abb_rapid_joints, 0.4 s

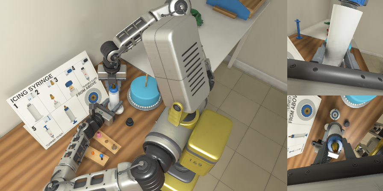R joints 144 15 -129 107 -41 65 119, 370 -59 1134, 0 -1 -100, -85 -53 1, 37. L joints 66 39 -96 105 2 25 -120, 370 -68 1026, -5 -100 -5, -100 5 0, 45. Torso joints 470. Base. Camera -20 452 1915, 26 -55 -79, -86 -50 6
T_ROB_R: MoveAbsJ [144.3,15.1,-129.2,107.3,-40.6,65.0,119.0], vmax, fine, tool0;
T_ROB_R: g_MoveTo 36.6;
T_ROB_L: MoveAbsJ [65.6,39.0,-96.2,105.3,1.9,24.7,-120.0], vmax, fine, tool0;
T_ROB_L: g_MoveTo 44.7;
Set_torso [470.2];
Set_base [0.0,0.0,0.0];

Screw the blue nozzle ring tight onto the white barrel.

T_ROB_R: MoveAbsJ [151.8,7.7,-138.7,107.5,-28.3,58.7,164.5], vmax, fine, tool0;
T_ROB_R: g_MoveTo 26.8;
T_ROB_L: MoveAbsJ [63.5,39.8,-94.6,107.2,2.3,21.4,-121.4], vmax, fine, tool0;
T_ROB_L: g_MoveTo 34.7;
Set_torso [471.1];
